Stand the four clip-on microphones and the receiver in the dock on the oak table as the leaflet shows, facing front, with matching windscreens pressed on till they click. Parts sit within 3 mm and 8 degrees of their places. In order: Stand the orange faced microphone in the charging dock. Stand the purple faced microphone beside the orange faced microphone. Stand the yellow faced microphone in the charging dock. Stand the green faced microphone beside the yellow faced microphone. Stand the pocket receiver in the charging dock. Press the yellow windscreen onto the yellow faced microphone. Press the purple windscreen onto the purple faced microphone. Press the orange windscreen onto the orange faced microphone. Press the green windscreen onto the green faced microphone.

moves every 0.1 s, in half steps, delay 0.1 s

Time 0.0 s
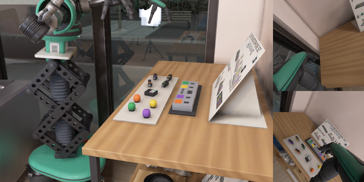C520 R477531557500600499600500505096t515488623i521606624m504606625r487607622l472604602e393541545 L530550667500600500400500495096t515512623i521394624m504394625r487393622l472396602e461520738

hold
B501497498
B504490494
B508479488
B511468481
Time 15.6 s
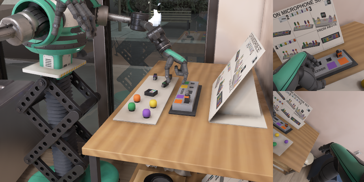C520 R454531450500600499596500472096t515488623i521606624m504606625r487607622l472604602e371541466 L537597541493596474403499523029t515484624i515423625m506456574r490459565l478460558e501544644

L477502575543496492500
L477504575542496493500
L477504575542498493500
L475504575542498493500l500501501
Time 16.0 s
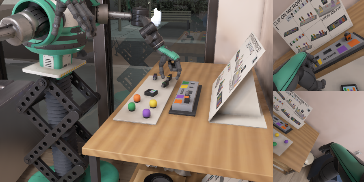C520 R454531450500600499596500472096t515488623i521606624m504606625r487607622l472604602e371541466 L532597557499600502402499520029t515484624i515423625m506456574r490460566l479460559e501539646

L477504575543496492500
L477506575543496492500
L477508573543496492500
L477510575543496492500
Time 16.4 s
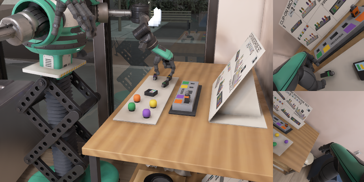C520 R454531450500600499596500472096t515488623i521606624m504606625r487607622l472604602e371541466 L528598573504595530401499517029t515484624i515423625m506456574r490460566l479461560e501535647

L475512573542498495500e500478494
L475514575542498495500e499462490
L478514572542496493500e499452480
L482514561533496493500e499456480
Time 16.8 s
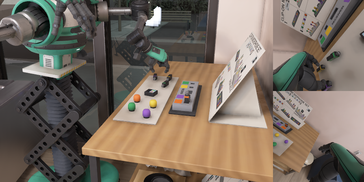C520 R454531450500600499596500472096t515488623i521606624m504606625r487607622l472604602e370541467 L523600589508583556401499515029t515484624i515423625m506456574r490460566l479461560e501529646

L486512547524498496500e499470480
L491508527514498498500e499482490
hold
hold
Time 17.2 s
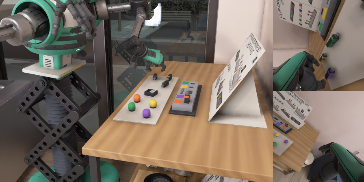C520 R454531450500600499596500472096t515488623i521606624m504606625r487607622l472604602e371541466 L521602598509574567401500513029t515484624i515423625m506456574r490460566l479461560e501524643

hold
L500510500501500502500t500497500i500502500
L498520501t500495500i500504500
L498530501499502502500i500504500
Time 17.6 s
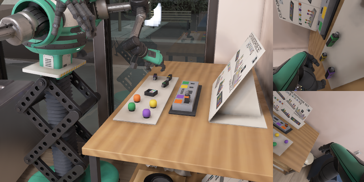C520 R454531450500600499596500472096t515488623i521606624m504606625r487607622l472604602e371541467 L520603598508573567401499513027t515482624i515424625m506456574r490460566l479461560e501526643

L498532501499502502500t500496500i500504500
L498530501t500496500i500504500
L498526501i500504500
L500518500t500497500i500504500
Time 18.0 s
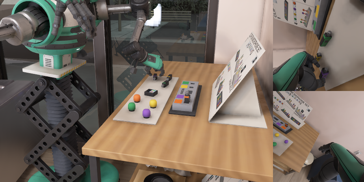C520 R454531450500600499596500472096t515488623i521606624m504606625r487607622l472604602e371541467 L520609598508574567401498514020t515477624i515429625m506456574r490460566l479461560e501529642

L500512500t500497500i500504500
Lt500496500i500504500
Lt500496500i500504500
Lt500496500i500504500
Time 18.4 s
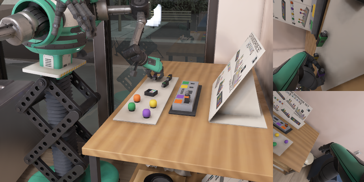C520 R454531450500600499596500472096t515488623i521606624m504606625r487607622l472604602e371541467 L520611598508574567401498514014t515474624i516433625m506456574r490460566l479461560e501530641

Lt500496500i500504500
Lt500496500i500504500
Lt500496500i500505500
L500498500t500498499i500503499
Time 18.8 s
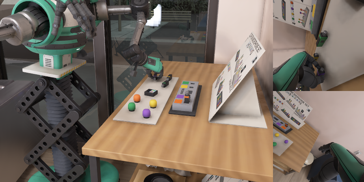C520 R454531450500600499596500472096t515488623i521606624m504606625r487607622l472604602e371541467 L520611598508574567401498514009t515470625i516437626m506456574r490460566l479461560e501530641

L503486495498500501500t501492497i501508497m500500498r500499498l500499498
L505470488496500501500t501487495i502513495m500500497r500500497l501500497
L513456472489500505500t501486496l501500497
L518452453481500507500m500500497r500500497l501499497
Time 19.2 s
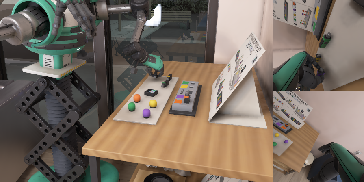C520 R454531450499600499596500472096t515488623i521606624m504606625r487607622l472604602e371541467 L521608596508575565401498514007t515469624i516439625m506456572r490460564l479461558e501528642

L525456441472498510500m500500497r500500497l501500497
L526464437464498512500m500500497r500500497l500500498
L530468436460498513500m500500497r500500497l500500498
L530472436460500513500
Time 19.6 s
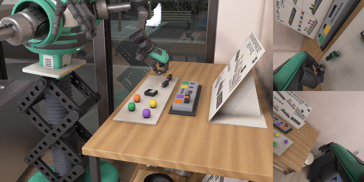C520 R454531450500600499596500472096t515488623i521606624m504606625r487607622l472604602e371541467 L526599582500589545401493514007t515469624i516439625m507456568r490460560l479461554e501525644

L529478434460500513500m500500497r500499497l500499498
L529482434460498513500
L529486432460498513500m500500497l500499498
L531486431460500513500m500500497r499499499
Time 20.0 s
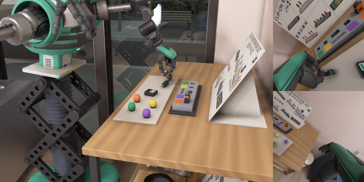C520 R454531450500600499596500472096t515488623i521606624m504606625r487607622l472604602e371541467 L532595567491598519402488515007t515469624i516439625m507456565r490459557l479460552e501527645

L529490432460500513500
L529492432460498511500
L529494432460498511500m500499499r500499499l500499499
L531496431460498513500
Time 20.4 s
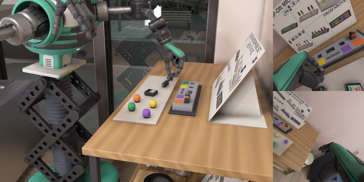C520 R454531450500600499596500472096t515488623i521606624m504606625r487607622l472604602e371541467 L538593552483598492403484518007t515469624i515439625m507456563r490458557l478459551e501532643

L530498429460500513500
L528502430460500513500
L528502430458498514500
L528506430458498514500
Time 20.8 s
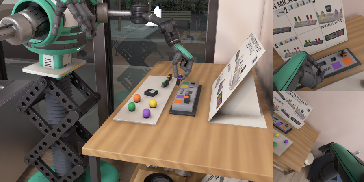C520 R454531450500600499596500472096t515488623i521606624m504606625r487607622l472604602e371541467 L544593537474590466405481523007t515469624i515439625m507455562r490458556l478458551e501539638

L530508429461498511500
L529512432465498510500
L523514440473498507500
L516516454481498505500
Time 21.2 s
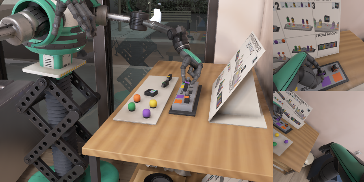C520 R454531450500600499596500472096t515488623i521606624m504606625r487607622l472604602e371541467 L550594523468578446406480527007t515469624i515439625m507455562r490458556l478458551e499546629

L507512473
L501506489496500501500
hold
hold
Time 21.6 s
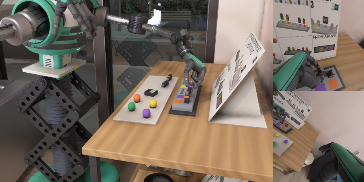C520 R454531450500600499596500472096t515488623i521606624m504606625r487607622l472604602e371541467 L551595519467575442406480527007t515469624i515439625m507455562r490458556l478458551e498548626

L498504501505502495500
L498508501509504489500
L498510499
L498508499
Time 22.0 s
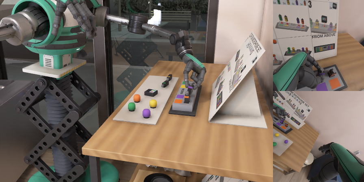C520 R454531450500600499596500472096t515488623i521606624m504606625r487607622l472604602e371541467 L551597519470578446406483528007t515469624i515439625m507455562r490458556l478458551e498548625

L501506496
L503502495
L499502498495500495500
L497504505489498489500
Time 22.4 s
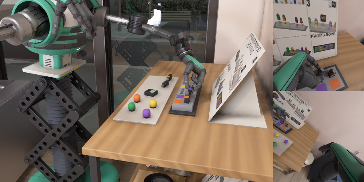C520 R454531450500600499596500472096t515488623i521606624m504606625r487607622l472604602e371541467 L551598518470578445405484529007t515469624i515439625m507455562r490458556l478458551e498548625

L495506512484498486500
L494506514482498486500
L494506510487498491500
L497502503493500496500
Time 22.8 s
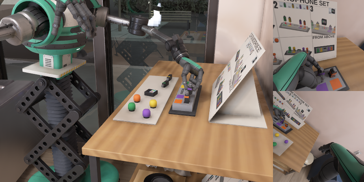C520 R454531450500600499596500472096t515488623i521606624m504606625r487607622l472604602e371541467 L550599520478574437404496528007t515469624i515439625m507455562r490458556l478458551e499551633

hold
hold
L499508502495500497500
L497518505492500494500
